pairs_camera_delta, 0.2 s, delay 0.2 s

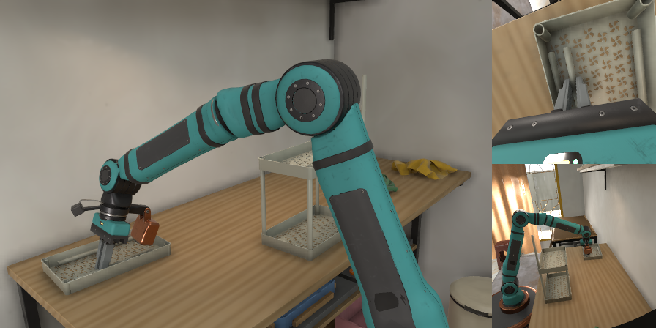R -353 250 1042, -22 98 2, -67 -17 72, 11. Base. Camera 518, -4 -96 -26

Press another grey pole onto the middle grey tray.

position x=+4 y=-46 z=-9 rotation rx=+0.3 ry=+0.4 rz=-0.4 grip=-11 | base forward=+0 left=+0 turn_left=+0.0
